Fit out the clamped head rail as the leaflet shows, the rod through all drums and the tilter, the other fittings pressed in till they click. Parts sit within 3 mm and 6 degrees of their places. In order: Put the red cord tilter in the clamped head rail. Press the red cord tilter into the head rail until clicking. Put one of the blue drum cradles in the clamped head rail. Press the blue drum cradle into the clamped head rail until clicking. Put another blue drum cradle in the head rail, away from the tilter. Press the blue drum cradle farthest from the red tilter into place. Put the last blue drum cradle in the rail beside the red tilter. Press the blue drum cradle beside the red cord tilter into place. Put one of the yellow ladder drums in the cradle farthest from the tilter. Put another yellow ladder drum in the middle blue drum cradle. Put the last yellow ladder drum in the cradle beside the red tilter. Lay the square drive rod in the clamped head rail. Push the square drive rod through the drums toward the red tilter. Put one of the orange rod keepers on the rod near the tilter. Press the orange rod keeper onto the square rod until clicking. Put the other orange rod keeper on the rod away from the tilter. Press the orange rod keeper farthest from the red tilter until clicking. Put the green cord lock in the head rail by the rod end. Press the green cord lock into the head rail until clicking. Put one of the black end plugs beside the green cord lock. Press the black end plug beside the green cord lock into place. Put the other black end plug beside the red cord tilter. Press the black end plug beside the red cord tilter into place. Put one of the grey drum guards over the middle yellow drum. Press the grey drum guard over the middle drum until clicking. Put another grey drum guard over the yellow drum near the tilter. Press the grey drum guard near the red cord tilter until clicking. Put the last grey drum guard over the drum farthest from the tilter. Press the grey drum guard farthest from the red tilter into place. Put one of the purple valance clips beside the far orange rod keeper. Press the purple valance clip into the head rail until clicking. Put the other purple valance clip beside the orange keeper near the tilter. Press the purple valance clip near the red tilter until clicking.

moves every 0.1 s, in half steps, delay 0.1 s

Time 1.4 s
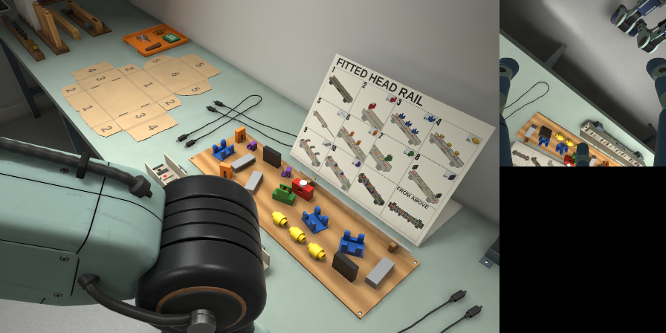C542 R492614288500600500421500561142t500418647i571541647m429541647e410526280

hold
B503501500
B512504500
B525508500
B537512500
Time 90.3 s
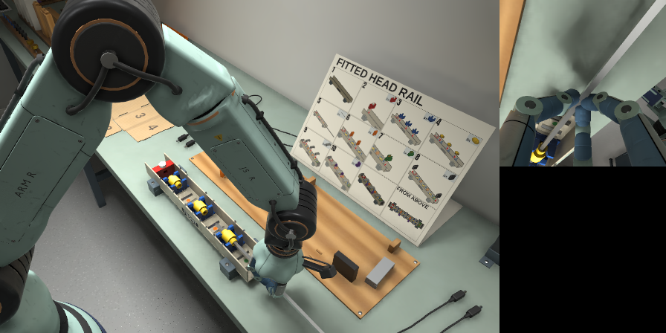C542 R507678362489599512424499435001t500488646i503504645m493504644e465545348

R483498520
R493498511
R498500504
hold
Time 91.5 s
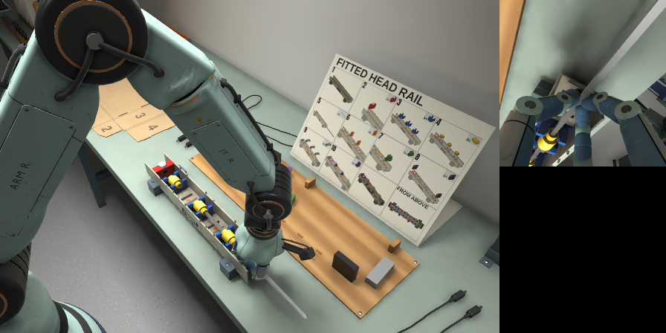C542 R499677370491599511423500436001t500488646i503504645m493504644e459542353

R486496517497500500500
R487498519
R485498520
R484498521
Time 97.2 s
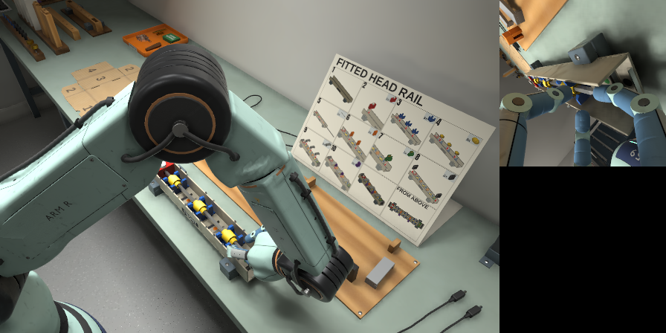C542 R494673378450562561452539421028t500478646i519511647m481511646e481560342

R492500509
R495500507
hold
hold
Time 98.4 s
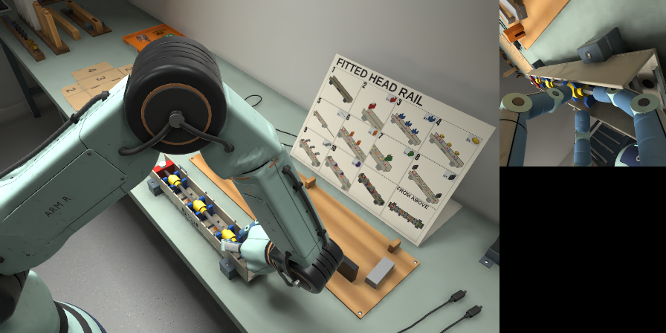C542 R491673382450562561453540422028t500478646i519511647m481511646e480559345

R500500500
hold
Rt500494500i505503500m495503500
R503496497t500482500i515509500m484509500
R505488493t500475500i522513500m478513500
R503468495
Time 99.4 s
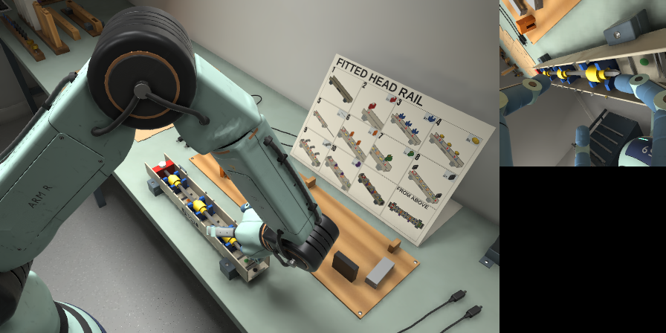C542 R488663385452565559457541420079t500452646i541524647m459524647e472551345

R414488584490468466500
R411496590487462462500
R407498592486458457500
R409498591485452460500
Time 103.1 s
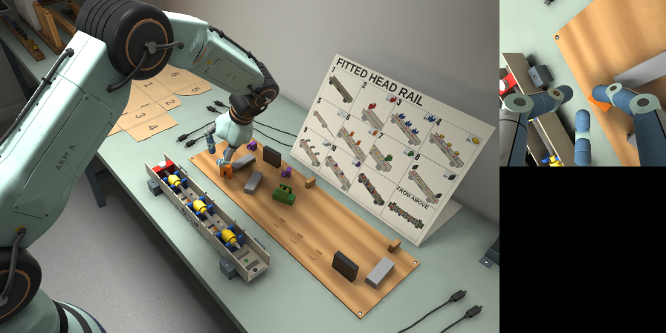C542 R477669449461591517583542463026t500479647i519510647m482510647e456560385

R496522498499496498500
R497526500
R498524501
R500518500
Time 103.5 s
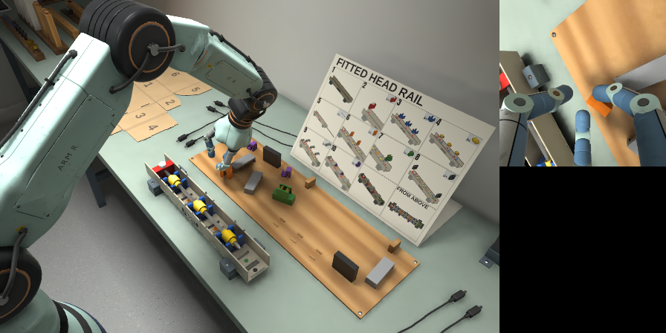C542 R477673449462591516584542464027t500479647i519510647m482511647e457562387

R500510500
R500504500
hold
hold
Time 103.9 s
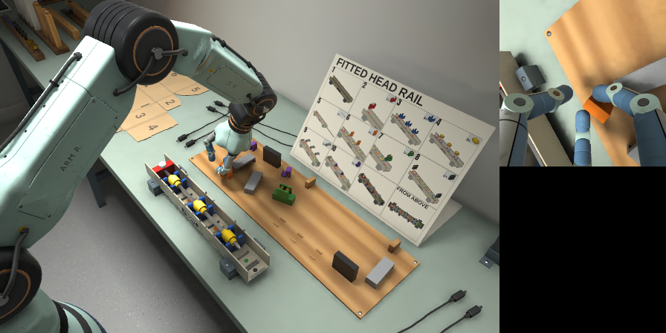C542 R477676449462591516584542464027t500479647i519510647m482511647e457564387

Rt500506500i495498500m504497500
hold
Rt500506500i495498500m505497500
Rt500502499i498499499m502499499
Rt500506497i493496496m507496496
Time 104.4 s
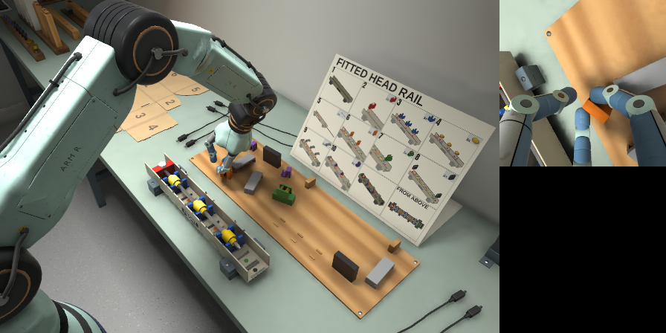C542 R477676449462591516584542464017t500484647i515509647m485508647e457564387

Rt500510495i487493493m513493493
Rt500512494i484491491m516491491
Rt500508496
Rm515495492
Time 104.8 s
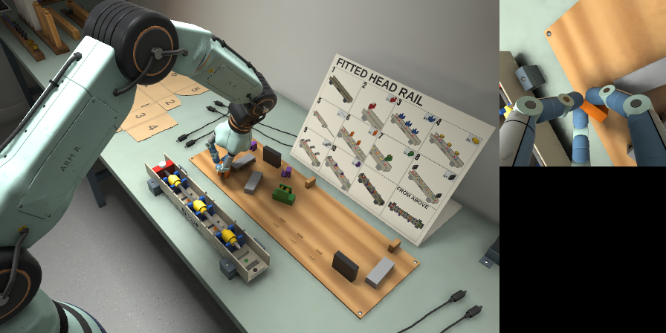C542 R477676449462591516584542464007t500493643i513505645m488504645e457564387

R500498500
R500494500
R500482500i485495492m515496492
R500472500
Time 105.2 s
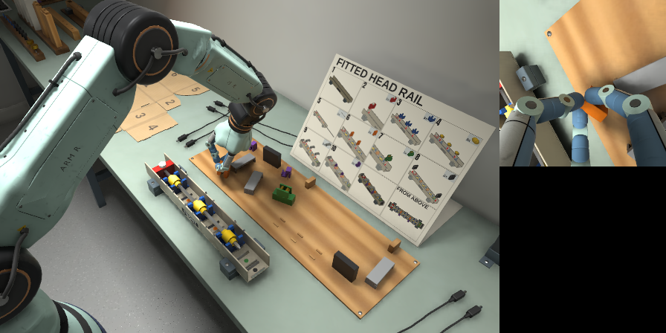C542 R477675449462591516584542464006t500493643i512504645m488503645e457563387

R499466498
R499468498
R500480500
hold
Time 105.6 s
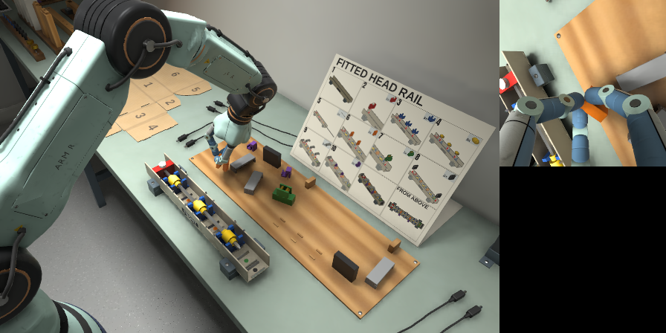C542 R476668449462591516584541464006t500493643i512504645m488503645e455560385

hold
R500500500i485496492
R499496498500498500500t500504498m515497492
R495478494502490496500
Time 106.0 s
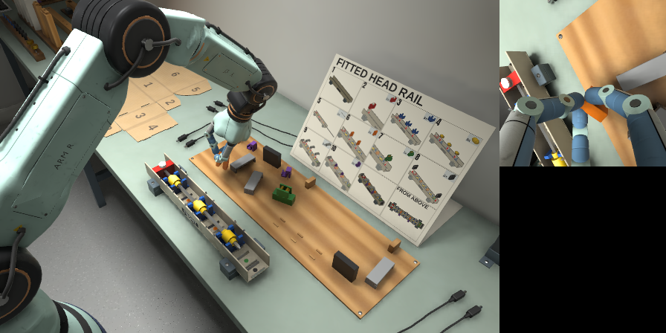C542 R476667449462591516584542464006t500493643i512504645m488503645e455559385

R489458486502478493500
R476458471502462490500
R467470457503448487500
R463482452503442487500i484496492
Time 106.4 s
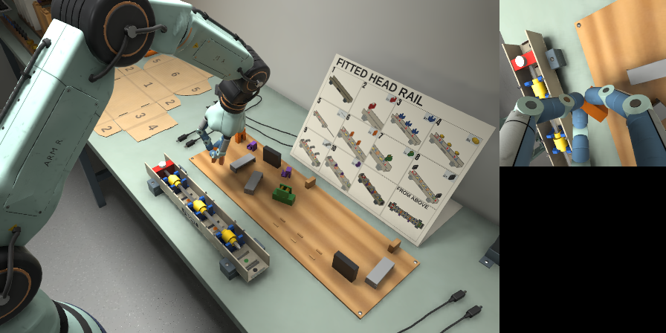C542 R472660442465593508593535490006t500493643i512504645m488503645e449551381

R463490455501442489500
R464496457500442490500
R463498455498442491500
R460500452498442494500
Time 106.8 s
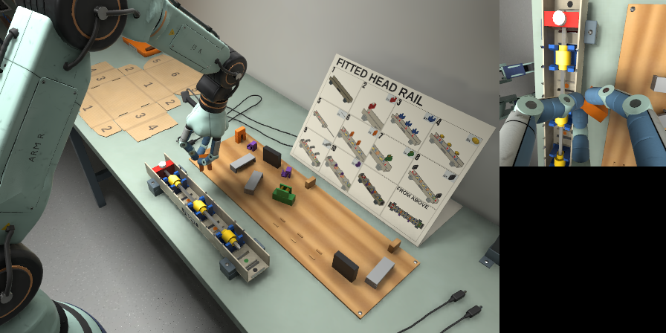C542 R465658433472596497592528527006t500493643i512504645m488503645e444546379

R461504449497444497500
R463508452496454498500
R470510460497466500500
R482508478497482500500m515498493
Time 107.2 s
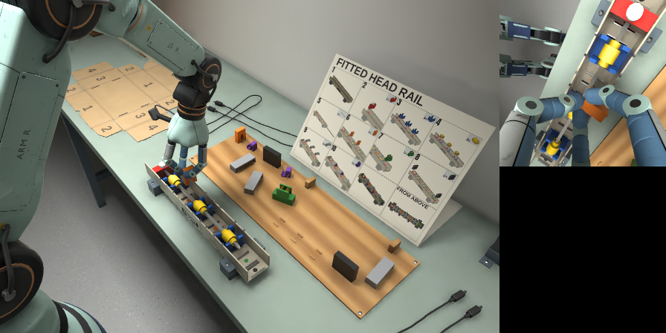C542 R457659422478596486576526559006t500493643i512504645m488503645e438541376

R494504492497494500500
hold
hold
R500508500500502500500i484497492
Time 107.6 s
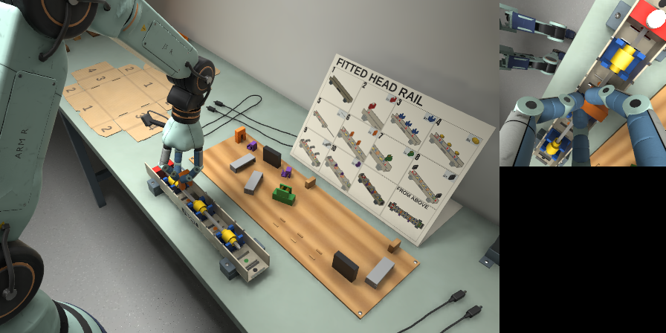C542 R455660420479596483573527563006t500493643i512504645m488504645e437541375

R500516500500504500500
R498528501
R498538501
R500540500t500503498
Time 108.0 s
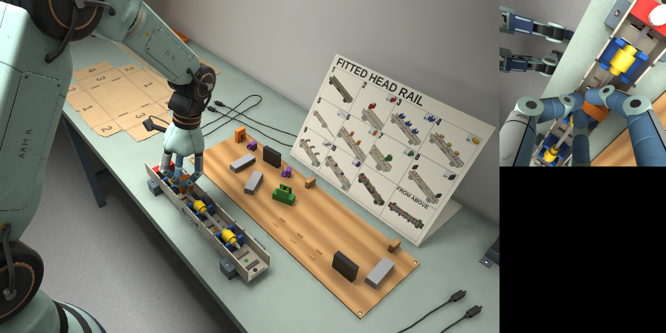C542 R455666420479596483574527562006t500493643i512505645m488504645e439543378

R500540500
R500528500
R500516500t500504498m516498492
R500508500
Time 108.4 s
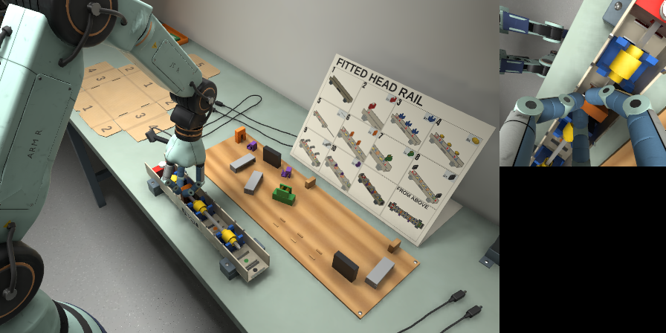C542 R455672420479596483574527562006t500493643i512505645m488504645e440546381

hold
hold
Rt500502499i491498497m508499497
Rt500501500i499500500m500500501
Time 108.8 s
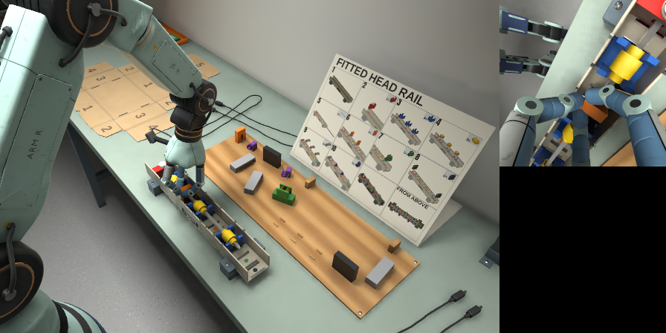C542 R455673420479596484574527562006t500493643i512504645m488503645e441546381

Rt500498500i502501500m498501500
Rt500496500i503503500m497503500
Rt500487501i509507500m491507500
Rt500482502i512510501m488511501
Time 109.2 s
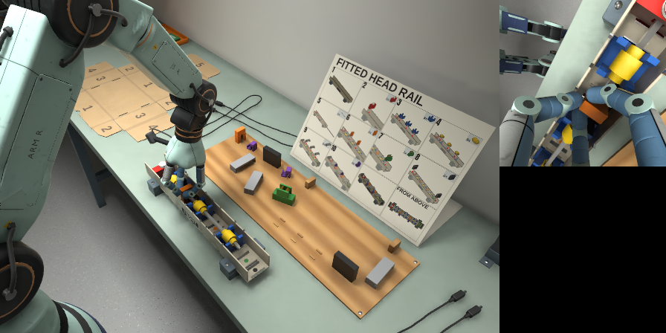C542 R455673420479596484574527562012t500490643i515506645m485505645e441546381

Rt500480503i508507501m492508501
Rt500479505
Rt500494502i501501501m499501501
Rt500501501
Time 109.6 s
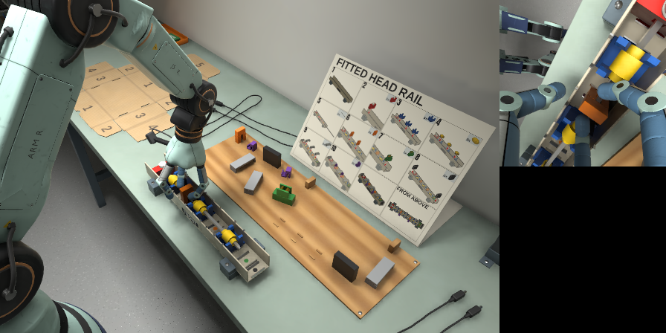C542 R455673420479596484574527562042t500468646i524514646m476514646e441547381

Rt500504500
Rt500503500
R500492500m500501500
R500476500
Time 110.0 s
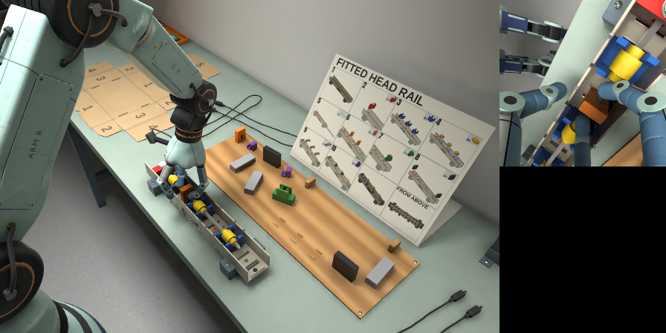C542 R455673420479596484574527562040t500472647i524514647m476513647e441547381

R509470508505500496500
R526478522507502489500
R536494528507502489500
R534508526505500493500
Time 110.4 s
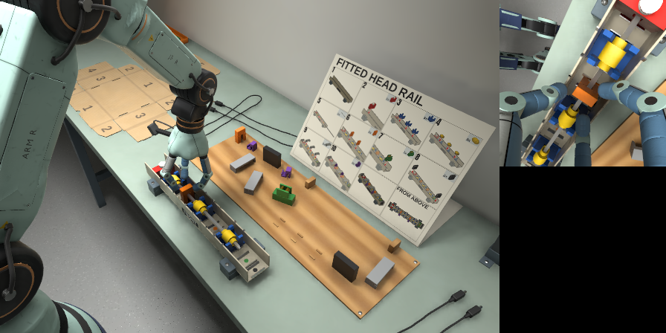C542 R460668424484598488576520562040t500472647i524514647m476514646e440545379

R524514519503500495500
R510516510
R501516502
R500518500
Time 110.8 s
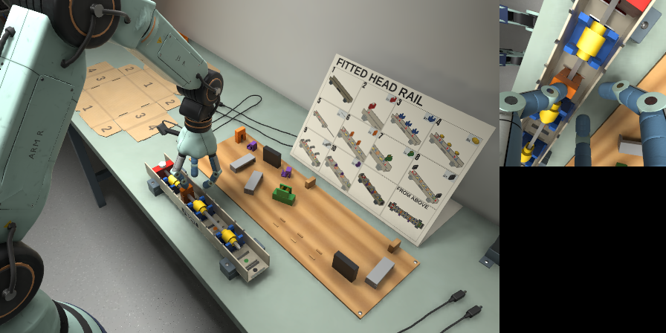C542 R463670427486598489576518562041t500472646i524514647m476514646e441547381

R500524500
R500530500
R500534500
R500538500t500501502
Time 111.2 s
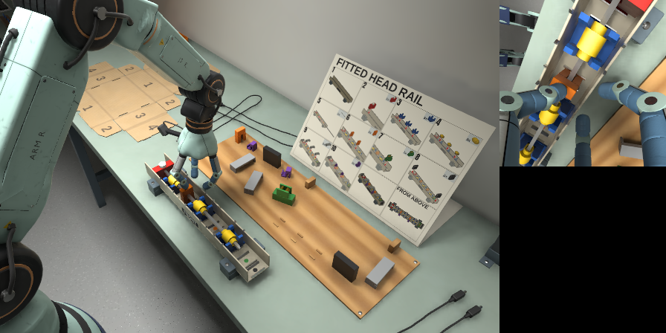C542 R463671427484598488576520562040t500472645i524514647m476514646e442548382

R500540500t500501503
hold
Rt500501504
hold
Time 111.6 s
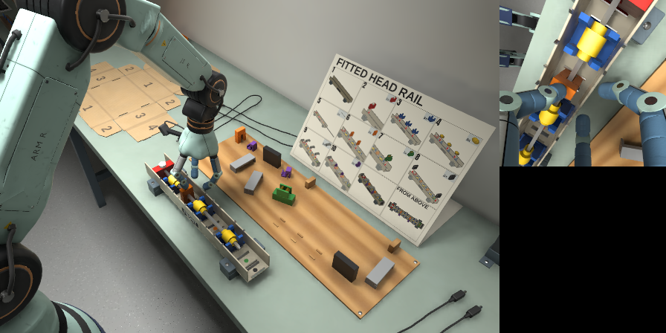C542 R463671427483598487575521562041t500471645i524514647m476514646e443549383

hold
R499516498t500507502i495498500m504497500
R500496500t500502501
R505482509507504489500t500505500i495497500
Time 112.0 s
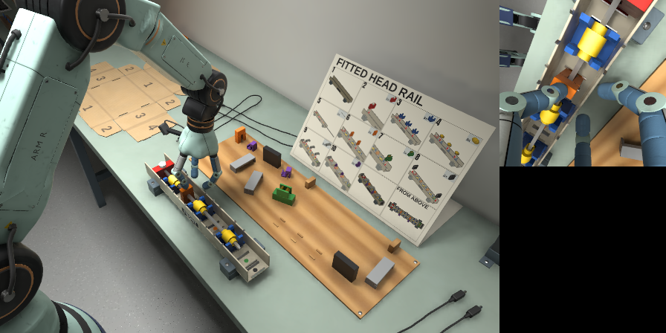C542 R463670427484598487576520562035t500474647i521513647m478512647e442548382

R510470525508510488500t500505498i496497498m503498499
R525476555512522483500t500513495i486491493m514492493
R538488583515534477500t500501500i499499500m501500500
R542496595522542474500t500506497i491495496m509495496
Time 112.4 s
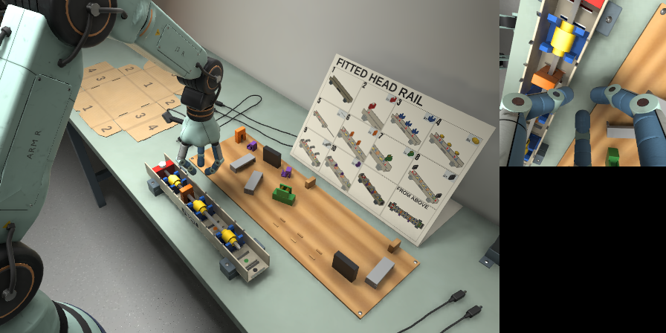C542 R469666439495600497586506550015t500483644i512507643m487507643e440547382

R542500595528548471500t500496503i506504504m495503504
R538500590531552472500t500497502
R538502590534552475500m494503503
R540502589538550477500i503502501
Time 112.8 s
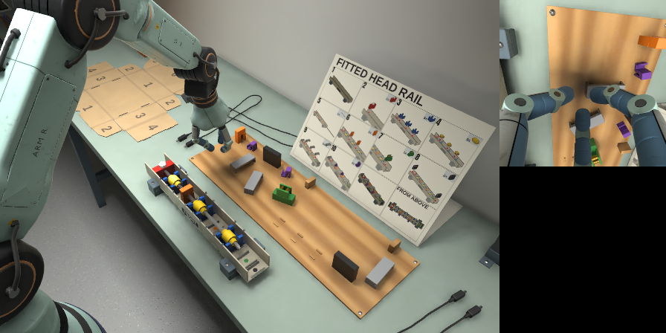C542 R477666457514598514597483518023t500480646i517510646m483510646e439550386

R541502591540550480500
R541502593541544484500
R541508593538538487500
R534516576531528490500
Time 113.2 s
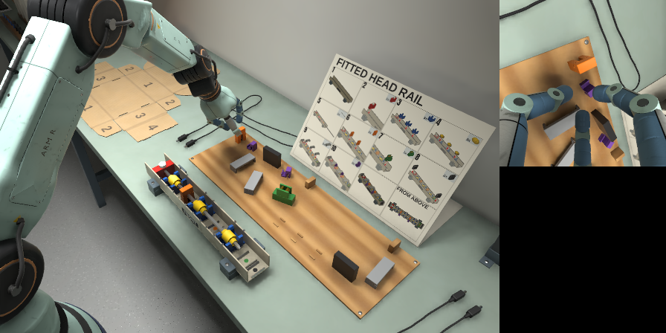C542 R486666478535588532593472477027t500479647i518511647m481510647e439556393

R523520553521518493500
R513512528
R505504509503502497500
R502500499
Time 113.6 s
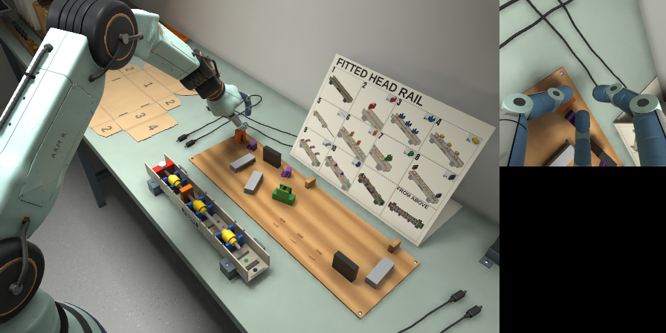C542 R491669488542582538589472463027t500479647i518511647m481510647e440565399

hold
R502502499
R501512502502502499500
R501524502
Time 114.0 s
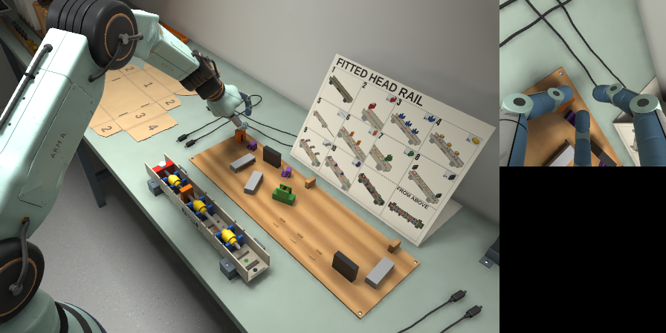C542 R491670488543582538588472462027t500479647i518511647m481510647e440565400

R500528500
R502524499
R502518499
R500510500
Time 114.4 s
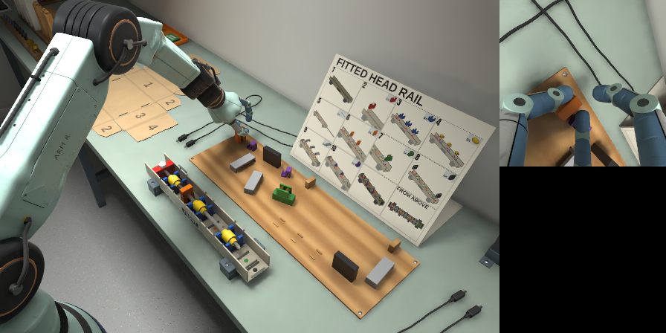C542 R491675488543582538588471462027t500479647i518511647m481510647e440568401

R500504500
R500502500
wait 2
Rt500505500i495497500m505498500
hold
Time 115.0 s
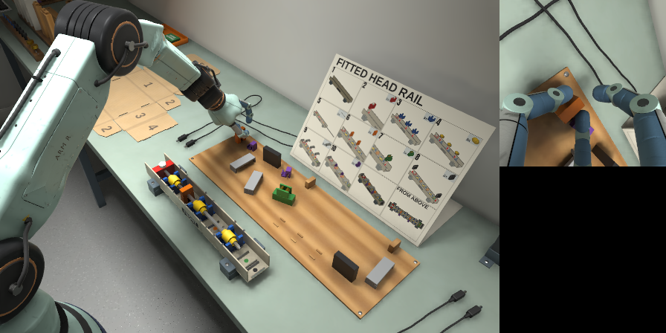C542 R491676488543582538588471462027t500479647i518511647m481510647e441568401

Rt500505500i495497500m505498500
Rt500502499i498498499m502499499
Rt500506497i492495496m507495496
Rt500511495i487492493m513492493
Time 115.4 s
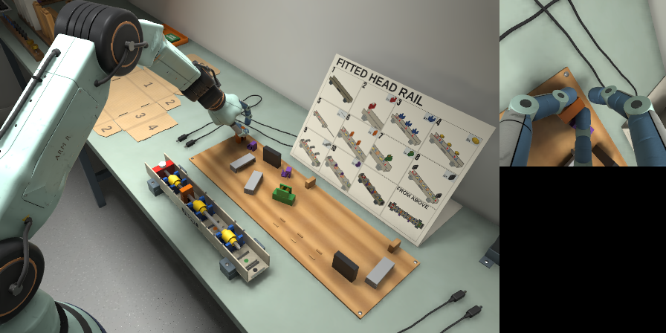C542 R491676488543582538588471462016t500484646i513507646m486509646e441568401

Rt500513494i485491491m516490491
R500496500i490494494m513490492
R500492500t500509496i494497496m510490494
R500482500t500507497i496499498m507491495
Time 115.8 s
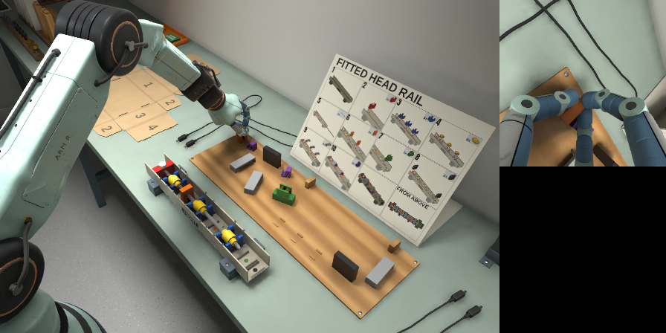C542 R491675488543582538588472462007t500486645i506503643m489509645e440568401

R500472500
R500468500
R500468500
R500480500
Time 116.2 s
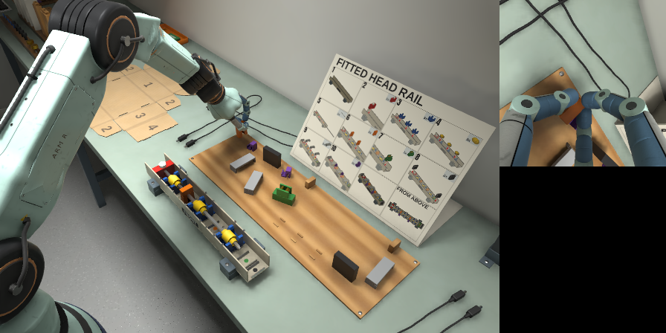C542 R491670488543582538588471462008t500486646i506503643m489508646e440565400

hold
R500500500
Rm507490495
R499496498499498498500
